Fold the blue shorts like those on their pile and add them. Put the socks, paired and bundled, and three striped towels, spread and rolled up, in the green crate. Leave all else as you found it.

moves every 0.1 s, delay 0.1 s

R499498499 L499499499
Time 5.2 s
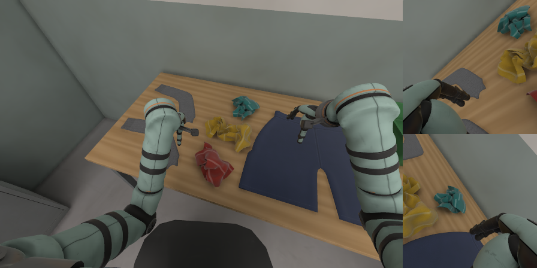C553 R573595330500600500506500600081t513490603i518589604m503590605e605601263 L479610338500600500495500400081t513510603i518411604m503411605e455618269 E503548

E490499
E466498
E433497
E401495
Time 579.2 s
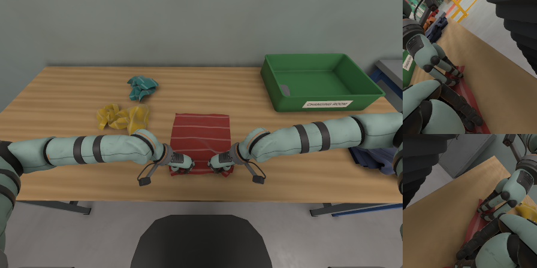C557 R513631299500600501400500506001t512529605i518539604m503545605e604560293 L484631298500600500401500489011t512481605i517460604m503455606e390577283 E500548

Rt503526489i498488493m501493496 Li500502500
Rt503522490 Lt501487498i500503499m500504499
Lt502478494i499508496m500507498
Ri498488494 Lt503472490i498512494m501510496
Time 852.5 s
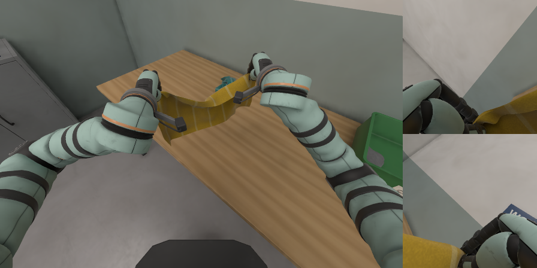C551 R536561360502575567502433574000t513532605i518544606m504545607e589588289 L469561338494574567507567426000t513471605i517459605m504460606e407576295 E500542

R504500513501499500500 L504500507501500500500
R505502520501498500500 L506501511501499500500
R507502524501497500500 L507502515501499500500
R508502526502497500500 L508503516502499500500
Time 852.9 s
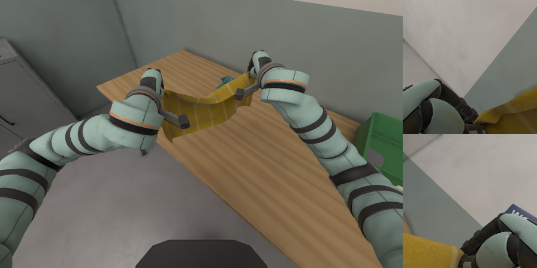C551 R538562366501574567501433574000t513532605i518544606m504545607e591587289 L471562342494574567508567427000t513471605i517459605m504460606e407575296 E500542

R508502527502497501500 L508502516e502490505
R508501526502497501500 L507502516501500500500e502489505
R507501526502497500500 L507502516502499500500e504491505
R507502527502498500500 L507503516
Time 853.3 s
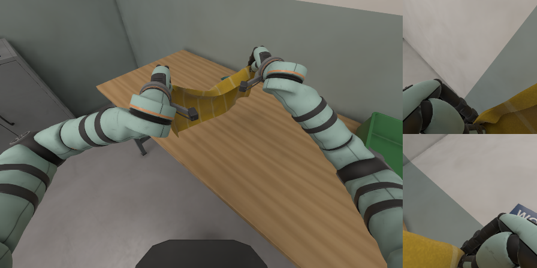C551 R541564378498573568498432573000t513532605i518544606m504545607e593583290 L474563350493573568508569428000t513471605i517459605m504460606e409571298 E500542

R507502527502498500500 L507502516501500500500
R507502526502497500500e499488506 L507502516501499500500
R507501526502497500500e499487507 L508502515502499500500
R507501526502497500500 L508502515
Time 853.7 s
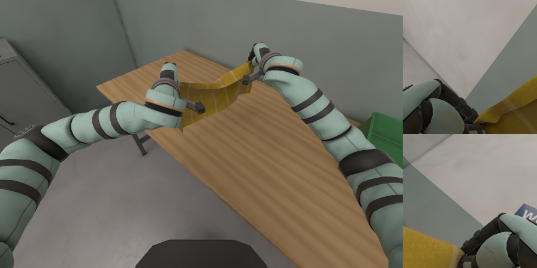C551 R544565391496571570495430571000t513532605i518544606m504545607e593579292 L478565358491571569509570429000t513471605i517459605m504460606e412569300 E500542

R507502525502497500500 L507502515502500500500
R505500520 L505501512
R503499513501499501500 L503501507
R501499506501499501500 L501499502500500500500
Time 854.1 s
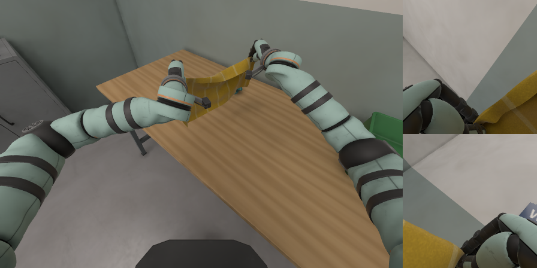C551 R547567401494570571493429570000t513532605i518544606m504545607e591574295 L481567364490570571510572431000t513471605i517459605m504461606e415568301 E500542

L500498499
hold
L500498499
hold
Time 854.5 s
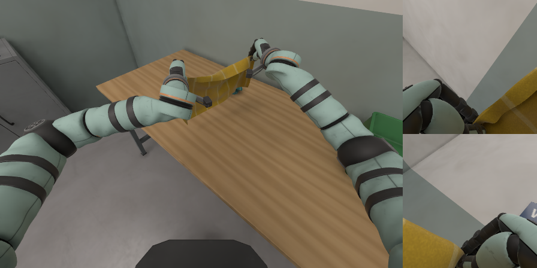C551 R547567404492569572493428569000t513532605i518544606m504545607e590574295 L481567365490570571510572431000t513471605i517459605m504461606e416568302 E500542

hold
hold
hold
hold
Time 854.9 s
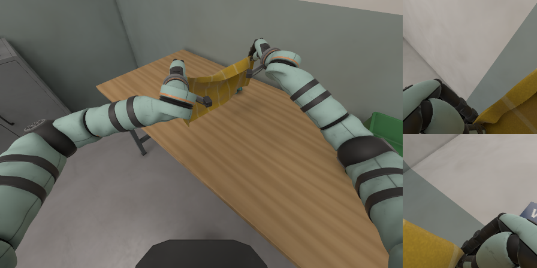C551 R547567404492569572493428569000t513532605i518544606m504545607e590574295 L482567365490570571510572431000t513471605i517459605m504461606e416567301 E500542

hold
hold
hold
hold
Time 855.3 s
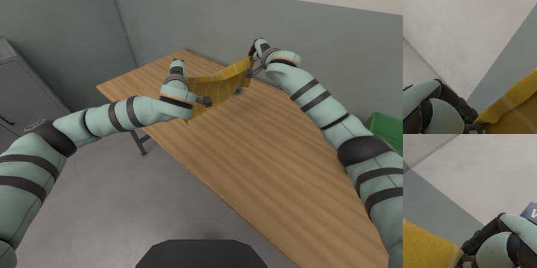C551 R547567404492569572493428569000t513532605i518544606m504545607e590574295 L481567365490570571510572431000t513471605i517459605m504461606e416567302 E500542

hold
hold
hold
hold
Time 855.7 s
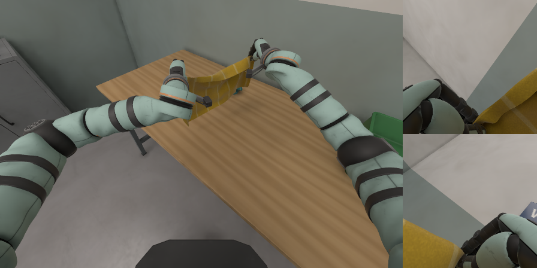C551 R547567404492569572493428569000t513532605i518544606m504545607e590574295 L481567365490570571510572431000t513471605i517459605m504461606e416567302 E500542

hold
hold
hold
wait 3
R503502494 L502503495
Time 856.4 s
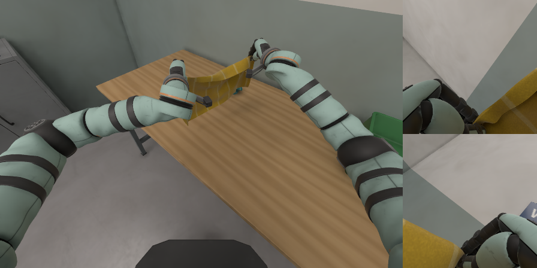C551 R547567404492569572493428569000t513532605i518544606m504545607e590574295 L481567365490570571510572431000t513471605i517459605m504461606e416567302 E500542

R506508490499500499500 L504509490e504506499
R509514487 L507514486499500500500e505510498
R510517484498500500500 L509517483498500500500e508515498
R511518483498500500500 L510518482498500500500e509517497
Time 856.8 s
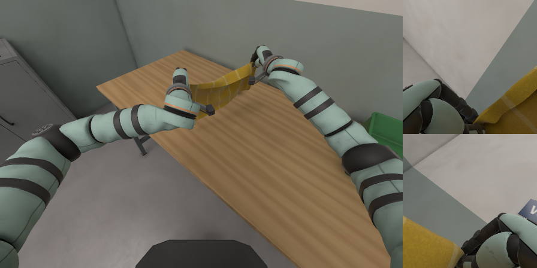C551 R550572399493570571492429570000t513532605i518544606m504545607e593577292 L484572361490571570510571430000t513471605i517459605m504461606e417571301 E500542

R511518483498500500500 L510519483498499499500e510517496
R511518483498500499500 L510519483498499499500
R510519483498500499500 L510519482498500500500
R510519483497500500500 L509519482498500500500
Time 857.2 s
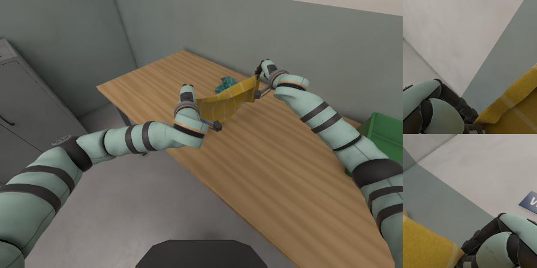C551 R555581392494573568492431572000t513532605i518544606m504545607e599582286 L488582354490573568511569428000t513471605i517459605m504461606e421579299 E500542

R510518483497500500500 L509519482497500500500
R510519483497500500500 L509519482497500500500
R510519483497499500500 L509519482497500499500e508514494
R509518482497499499500 L509519482497500499500
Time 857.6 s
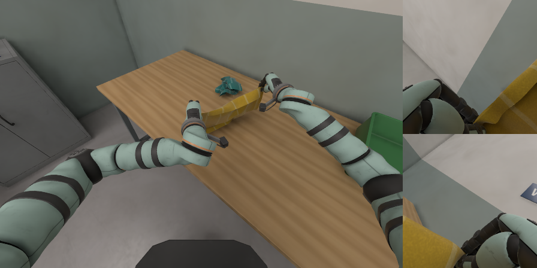C551 R560591385493576565492434575000t513532605i518544606m504545607e604586279 L493591346490575565511566425000t513471605i517459605m504461606e426588296 E500542

R509518482497500499500 L509519483497500500500
R509518483497500500500e510503485 L509519482497500500500
R510518483497500500500e510502485 L509518482497500499500
R510518482497500499500e509503485 L510518482497500499500
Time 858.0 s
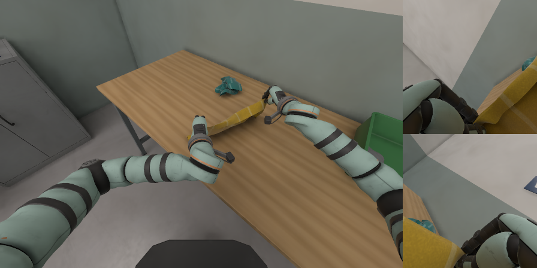C551 R565599378494578562492438578000t513532605i518544606m504545607e609588271 L497600339491578561511562422000t513471605i517459605m504461606e430595292 E500542

R509518481497500499500e509503485 L510519481497500499500
R509517482496500500500 L509518481497500500500
R510517482496500500500 L509517482496500500500
R510517481496500499500 L510517482496500499500
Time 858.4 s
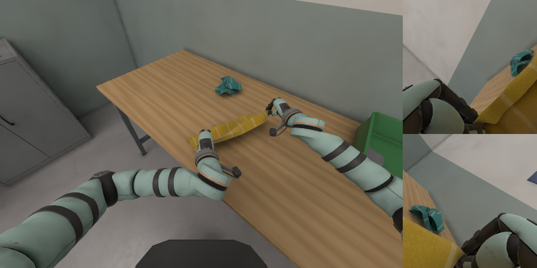C551 R569607371494581558491441581000t513532605i518544606m504545607e614589264 L501607332491581558511559420000t513471605i517459605m504461606e434601287 E500542

R509517481496500499500 L510517481496500499500e510510490
R509516481496500500500 L510517480496500499500
R510516480496500500500 L510516480496500499500
R511514479496500499500 L511514479496500499500
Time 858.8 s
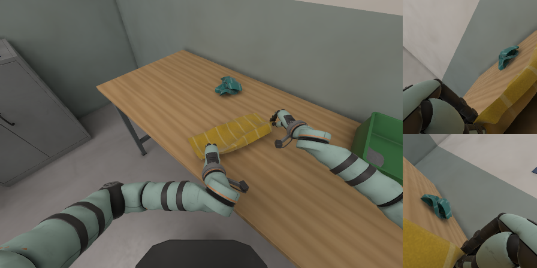C551 R573615363495584554491446584000t513532605i518544606m504545607e617590257 L506616324492584553512554417000t513471605i517459605m504461606e439607282 E500542

R512512479496500499500 L511513479496500499500
R510515481496500500500 L510515481496500499500
R508517484496500500500 L508517484496500500500e507505492
R505516489496500499500 L505516489497500500500
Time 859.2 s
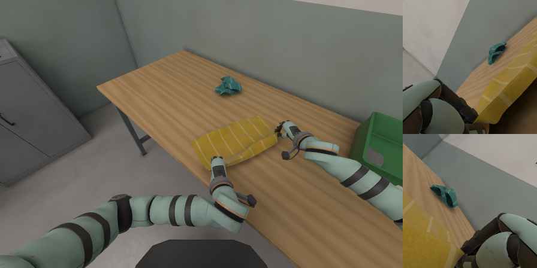C551 R579624353495588548491452587000t513532605i518544606m504545607e621589249 L512624314493588547513548413000t513471605i517459605m504461606e444612275 E500542

R502512495 L502512495498500499500
R500506498 L500506498
hold
hold
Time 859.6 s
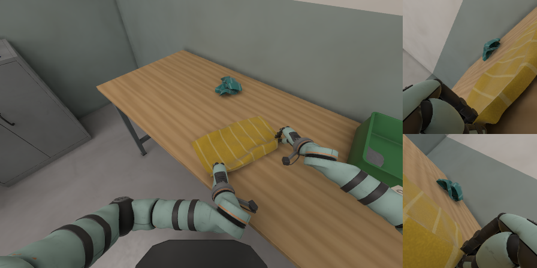C551 R580629351496589546490454588000t513532605i518544606m504545607e621590247 L513629312493589545513546412000t513471605i517459605m504461606e445613273 E500542

hold
hold
R499498499
L498498500
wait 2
